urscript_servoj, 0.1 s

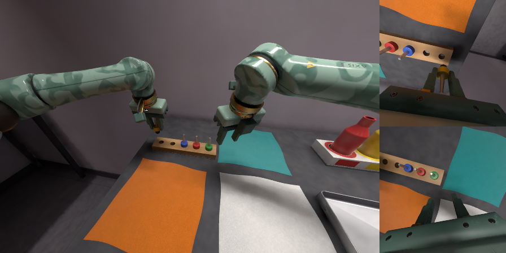R joints 125 23 -92 99 -114 100 17, 544 -38 982, 23 12 -97, 48 -88 1, 43. L joints 122 44 -94 99 123 -104 87, 599 223 956, 26 0 -96, 0 100 0, 27. Torso joints 184. Base. Camera 225 17 1234, 81 16 -57, 20 -98 0
servoj([2.1892, 0.3927, -1.5993, 1.7227, -1.9851, 1.7523, 0.2993]) # right
rq_move(155) # right
servoj([2.1306, 0.7752, -1.6483, 1.7214, 2.1387, -1.8166, 1.5141]) # left
rq_move(192) # left
set_torso([0.184])
set_base([0.000, 0.000, 0.0000])

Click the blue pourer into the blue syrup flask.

servoj([2.1772, 0.3296, -1.6005, 1.6480, -1.9764, 1.7354, 0.2447]) # right
servoj([2.2099, 0.7869, -1.6351, 1.6667, 2.2488, -1.9037, 1.4780]) # left
rq_move(254) # left
